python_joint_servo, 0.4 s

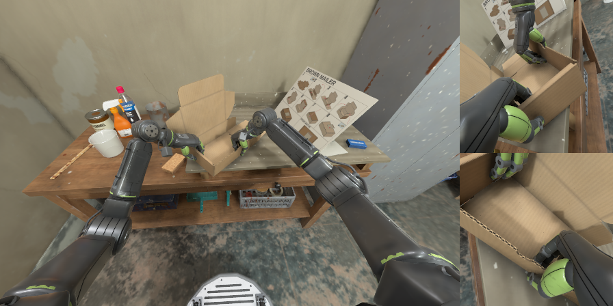R joints 62 17 -51 69 58 -74 -10, 603 -70 96, -6 -8 -100, 68 72 -10, 0, tips 15 37 123, 20 49 123, 5 49 123, -12 48 120, -27 50 110. L joints 41 17 -16 90 55 -88 -30, 550 118 126, 7 -11 -99, -54 83 -13, 4, tips 15 -42 121, 20 -62 124, 5 -59 124, -12 -57 120, -28 -61 109. Torso joints 379. Base. Head -2 44. Camera 100 -4 581, 72 -3 -69, -4 -100 0
right.servo_j([1.090, 0.305, -0.887, 1.197, 1.019, -1.295, -0.172])
right.gripper.move(0.000)
right.move_thumb(0.015, 0.037, 0.123)
right.move_index(0.020, 0.049, 0.123)
right.move_middle(0.005, 0.049, 0.123)
right.move_ring(-0.012, 0.048, 0.120)
right.move_little(-0.027, 0.050, 0.110)
left.servo_j([0.722, 0.301, -0.282, 1.573, 0.961, -1.531, -0.527])
left.gripper.move(0.004)
left.move_thumb(0.015, -0.042, 0.121)
left.move_index(0.020, -0.062, 0.124)
left.move_middle(0.005, -0.059, 0.124)
left.move_ring(-0.012, -0.057, 0.120)
left.move_little(-0.028, -0.061, 0.109)
torso.move(0.379)
base.move(0.000, 0.000, 0.000)
head.move(-0.041, 0.769)

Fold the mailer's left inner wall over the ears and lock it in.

right.servo_j([1.068, 0.302, -0.897, 1.173, 1.013, -1.277, -0.183])
right.move_thumb(0.019, 0.067, 0.109)
right.move_index(0.020, 0.035, 0.116)
right.move_middle(0.005, 0.044, 0.120)
right.move_ring(-0.012, 0.046, 0.119)
left.servo_j([0.772, 0.290, -0.328, 1.513, 0.929, -1.571, -0.510])
left.gripper.move(0.000)
left.move_thumb(0.019, -0.063, 0.111)
left.move_index(0.020, -0.040, 0.116)
left.move_middle(0.005, -0.052, 0.121)
left.move_ring(-0.012, -0.056, 0.119)
left.move_little(-0.028, -0.058, 0.109)
